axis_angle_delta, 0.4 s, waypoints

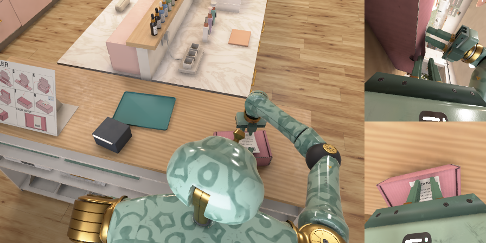R 622 -133 79, 14 3 -99, 18 -98 0, 25. L 515 -147 89, 93 -34 -11, 12 2 99, 16. Base. Camera -129 -4 1007, 63 12 -76, 16 -99 -2

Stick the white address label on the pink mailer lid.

right position: -0.1 0.0 -0.4; rotation: -0.38 0.92 0.07 0.2; gripper: 2.5
left position: -2.6 1.0 0.4; rotation: -0.62 -0.56 0.55 0.1
base: 0.0 0.0 0.0
